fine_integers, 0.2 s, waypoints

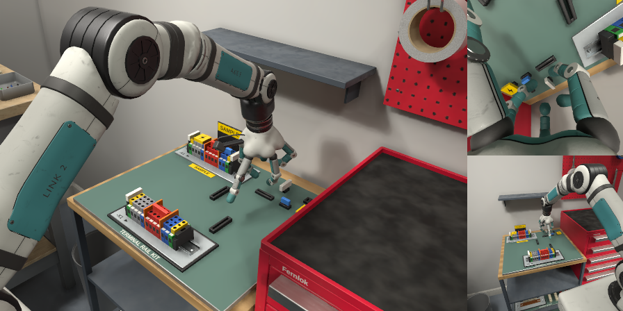R 760 49 83, 21 -2 -98, 97 -7 21, 102, tips 0 -123 124, 21 -7 147, 16 22 108, -16 22 108, -21 -7 146. Base. Camera 4 -411 650, 70 51 -50, 61 -80 3
75968,4929,8257,21816,20247,2121,10180,0,-12295,12449,2138,-665,14663,1566,2168,10812,-1596,2178,10824,-2144,-673,14645,0,0,0

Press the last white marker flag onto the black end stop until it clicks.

80690,3013,7344,21528,19980,2577,10158,0,-12297,12439,2152,-661,14660,1569,2179,10805,-1599,2188,10817,-2159,-669,14642,-6,0,0
